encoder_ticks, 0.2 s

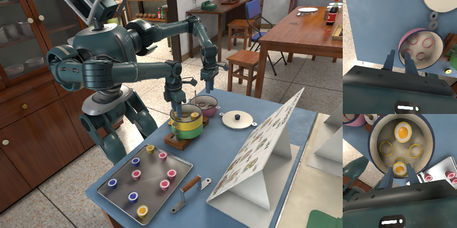R joints 102 10 -109 99 -80 72 23, 395 19 123, 0 0 -100, 89 -46 0, 35. L joints 91 70 -104 116 -95 78 47, 391 316 90, 0 -1 -100, 1 -100 1, 27. Torso joints 349. Base. Camera 899 -582 667, -55 61 -57, 79 61 -11
3208,2162,808,3174,1136,2865,2306,35,3085,2848,864,3364,967,2934,2578,27,349,0,0,2048

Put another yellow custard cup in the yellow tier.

3190,2160,792,3172,1114,2848,2311,30,3085,2848,864,3364,967,2934,2578,27,349,0,0,2048
